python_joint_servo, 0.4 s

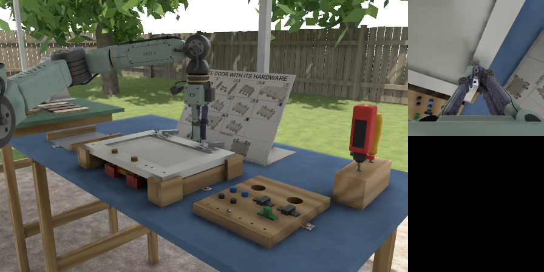R joints -39 103 83 90 -103 -97 15, 762 -67 104, 0 0 -100, 92 39 0, 8. Torso joints 618. Base. Camera 77 -779 360, 68 68 -26, 71 -71 0
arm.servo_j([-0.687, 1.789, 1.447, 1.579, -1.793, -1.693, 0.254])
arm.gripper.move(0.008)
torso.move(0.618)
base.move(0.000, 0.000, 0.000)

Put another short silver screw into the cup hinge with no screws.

arm.servo_j([-0.689, 1.791, 1.461, 1.585, -1.794, -1.678, 0.262])
arm.gripper.move(0.000)
